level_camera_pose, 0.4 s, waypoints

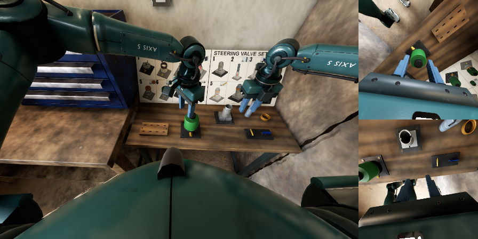R 277 346 339, 0 100 0, 100 0 5, 38. L 27 337 325, -1 100 0, -55 0 84, 46. Base. Head -3 51. Camera 529, 0 77 63, 100 0 0
R569587335500600500600500505038 L507584331499600500445500584046 B500500500 E500500

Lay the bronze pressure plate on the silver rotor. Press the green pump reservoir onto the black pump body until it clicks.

R569586335 L504582329499600499445500584046 B499500500
